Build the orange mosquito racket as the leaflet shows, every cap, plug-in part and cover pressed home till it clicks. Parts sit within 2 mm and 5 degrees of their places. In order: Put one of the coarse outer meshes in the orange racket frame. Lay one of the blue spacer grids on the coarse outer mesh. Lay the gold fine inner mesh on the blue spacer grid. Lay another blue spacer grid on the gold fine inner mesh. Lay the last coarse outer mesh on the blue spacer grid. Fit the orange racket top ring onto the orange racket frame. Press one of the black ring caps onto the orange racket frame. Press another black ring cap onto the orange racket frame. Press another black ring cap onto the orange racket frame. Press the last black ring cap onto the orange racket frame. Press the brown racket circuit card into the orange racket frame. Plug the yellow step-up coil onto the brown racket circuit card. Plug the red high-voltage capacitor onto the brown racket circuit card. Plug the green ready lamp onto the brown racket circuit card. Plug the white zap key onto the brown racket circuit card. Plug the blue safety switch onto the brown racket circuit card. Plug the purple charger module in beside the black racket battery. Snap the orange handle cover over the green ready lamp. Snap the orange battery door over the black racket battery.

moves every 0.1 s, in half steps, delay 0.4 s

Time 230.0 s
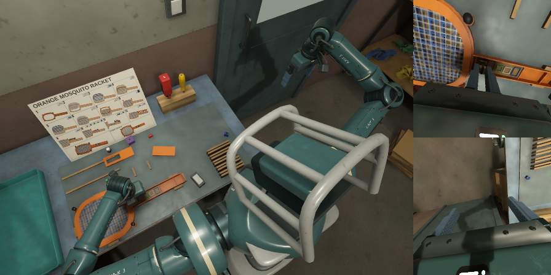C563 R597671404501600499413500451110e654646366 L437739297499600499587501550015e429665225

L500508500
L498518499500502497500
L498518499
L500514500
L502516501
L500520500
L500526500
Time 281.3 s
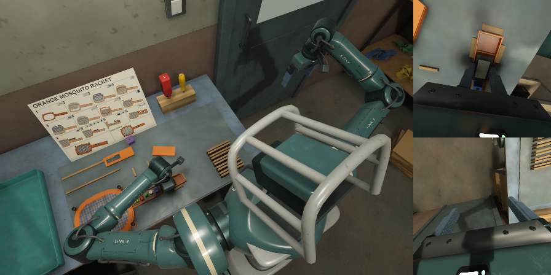C563 R598671403500600499413500451110e654646366 L468742315499600500549500413033e425678255

hold
L501520498
L501510498
L501502498
L501496498
L501494498
L500494500
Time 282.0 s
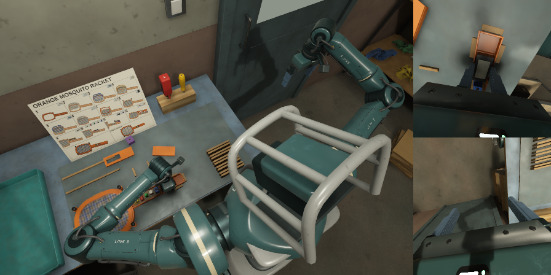C563 R598671404500600499413500451110e654646366 L468742315499600500549500413033e425678255

hold
hold
hold
hold
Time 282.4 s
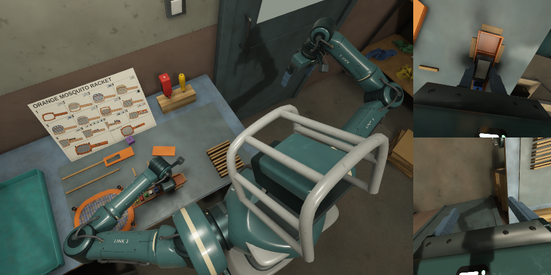C563 R597671404501600499413500451110e654646366 L468742314500600499549500413033e425678255

hold
L500502500
L500504500499500502510e499494507
L500504500500500500508
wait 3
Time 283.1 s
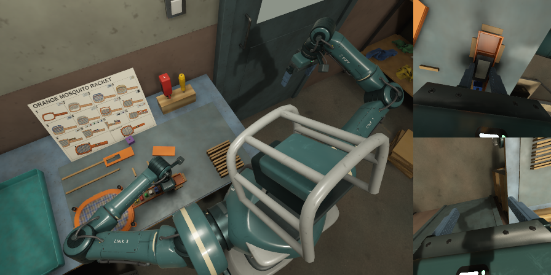C563 R597671404501600499413500451110e654646366 L468742314499600499549500413033e425678255

hold
L500478500
L495456506500498500503
L474454530
L452464554500496500500
L437476570500494500500
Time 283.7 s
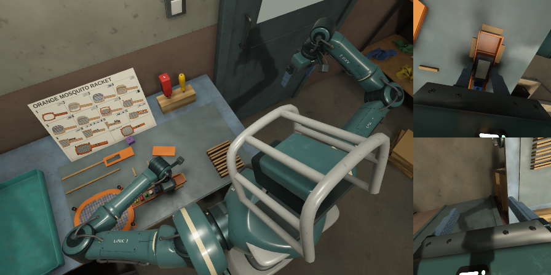C563 R597671404501600499413500451110e654646366 L468742315500600500549500413041e425677255

L431488578500494500500
L428494581499496502500
L427496583499496502500
L426498584500494500500
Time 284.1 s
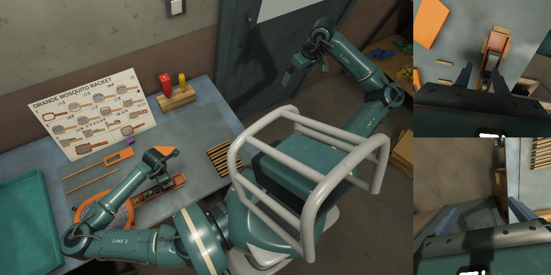C563 R597671404501600499413500451110e654646366 L462733321500600500551500414044e424674257

L427502583502494501500
L427504583502494501500
L425508581502494501500
L427510580502494501500
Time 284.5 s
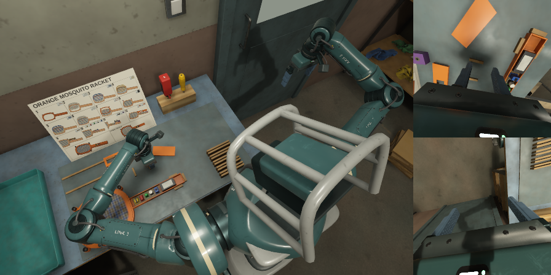C563 R597671404501600499413500451110e654646366 L446731338500600499554499416044e425674267

L433514575500494503500
L454524555
L472532532
L487524513
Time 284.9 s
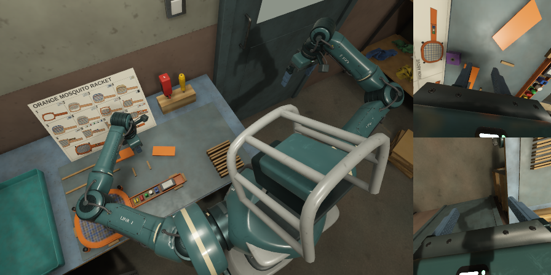C563 R597671404501600499413500451110e654646366 L430732355501600499558498419044e429674281

L495510503
L500502500502500501500
hold
hold
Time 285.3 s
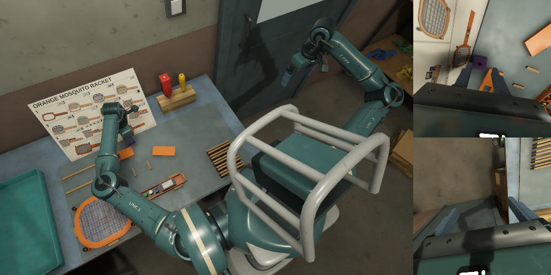C563 R597671404501600499413500451110e654646366 L419736367501600498561498420044e436675295

hold
L497514500500498500500
L497526500
L500526500
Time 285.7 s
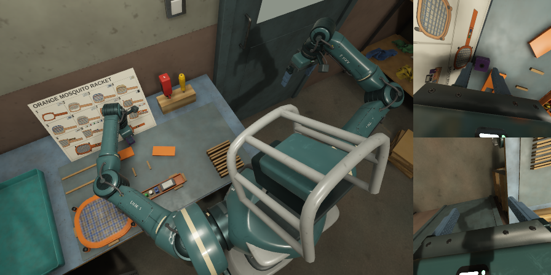C563 R597671404501600499413500451110e654646366 L419738367500600499560499420044e436676295

L500518500
L500510500
hold
L502500501
